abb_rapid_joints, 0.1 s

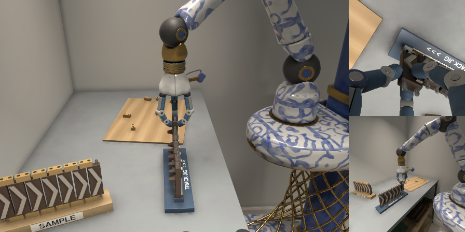R joints 16 22 30 106 -12 55 -60, 490 60 973, 0 1 -100, 21 98 1, 15, tips 0 -15 145, 14 7 145, -14 8 145. Torso joints 518. Base. Camera 678 843 1375, -21 -88 -43, -97 24 -1
MoveAbsJ [16.4,22.2,29.6,105.6,-12.5,55.4,-59.7], vmax, fine, tool0;
g_MoveTo 14.9;
Set_thumb [0.0,-14.9,145.2];
Set_index [13.6,7.2,145.4];
Set_middle [-13.9,7.8,145.4];
Set_torso [518.5];
Set_base [0.0,0.0,0.0];

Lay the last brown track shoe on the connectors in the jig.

MoveAbsJ [15.9,22.8,29.4,105.5,-12.8,55.0,-59.0], vmax, fine, tool0;
g_MoveTo 0.0;
Set_thumb [0.0,-10.0,142.9];
Set_index [4.2,2.7,141.0];
Set_middle [-5.4,3.3,141.0];
Set_base [-0.1,0.2,0.0];
